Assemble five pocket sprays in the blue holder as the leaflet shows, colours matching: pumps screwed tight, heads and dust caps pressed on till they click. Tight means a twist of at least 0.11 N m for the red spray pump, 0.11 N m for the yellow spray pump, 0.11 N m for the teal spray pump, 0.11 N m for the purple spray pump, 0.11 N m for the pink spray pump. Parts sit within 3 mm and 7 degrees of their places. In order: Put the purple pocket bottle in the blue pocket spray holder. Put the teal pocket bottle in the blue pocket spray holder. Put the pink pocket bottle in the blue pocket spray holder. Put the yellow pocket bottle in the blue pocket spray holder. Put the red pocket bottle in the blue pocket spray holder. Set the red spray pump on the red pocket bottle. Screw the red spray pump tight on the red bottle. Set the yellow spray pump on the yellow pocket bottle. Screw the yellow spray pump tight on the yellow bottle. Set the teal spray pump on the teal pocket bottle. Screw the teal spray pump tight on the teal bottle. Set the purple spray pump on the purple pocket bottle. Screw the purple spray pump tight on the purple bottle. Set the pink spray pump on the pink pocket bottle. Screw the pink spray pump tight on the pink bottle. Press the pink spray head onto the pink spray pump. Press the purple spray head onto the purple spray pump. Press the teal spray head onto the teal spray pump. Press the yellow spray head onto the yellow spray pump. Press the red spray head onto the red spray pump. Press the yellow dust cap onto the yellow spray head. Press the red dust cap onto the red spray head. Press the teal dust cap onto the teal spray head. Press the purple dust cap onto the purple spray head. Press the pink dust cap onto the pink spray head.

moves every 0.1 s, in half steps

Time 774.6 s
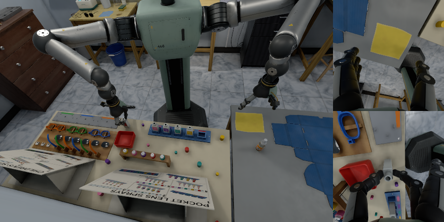C553 R423687376500600500527500596017t500481644i523593637m500515646r477594636e368584412 L595671371500600499400500496126t500576645i523426647m500426647r477426647e635580430

R499478502i500493505r500495504
R501470503i500493504r500496503
R502468501
R499474502i500496502r500498501
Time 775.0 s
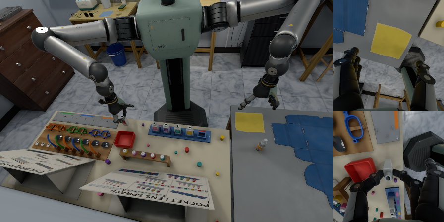C553 R423681376500600500527500596017t500481644i523586641m500515646r477590640e367583414 L595670371500600499400500496126t500576645i523426647m500426647r477426647e635580430

R499484502i500494503
hold
R499498502i500495503r500497502
Ri500496502r500496502
